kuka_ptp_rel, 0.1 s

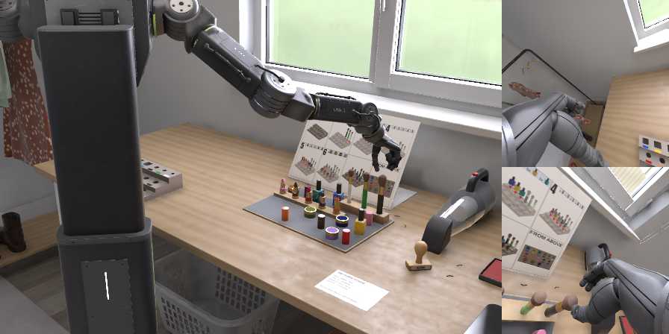R joints -42 39 59 61 46 -40 18, 69 -795 944, 0 0 -100, 21 -98 0, 31, tips 13 18 104, 20 61 105, 5 62 105, -8 34 55, -18 33 49. L joints 130 25 -112 102 88 -68 77, 547 32 1351, 0 0 -100, -100 0 0, 81, tips 13 10 103, 18 -89 104, 3 -90 105, -11 -90 102, -24 -88 86. Torso joints 918. Base. Camera -1330 -223 1511, 92 -12 -36, -13 -99 0

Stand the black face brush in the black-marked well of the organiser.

R: PTP_REL {A1 0.26, A2 0.04, A3 -0.20, A4 -0.40, A5 0.02, A6 0.26, A7 -0.18}
R: GRIP(36.4)
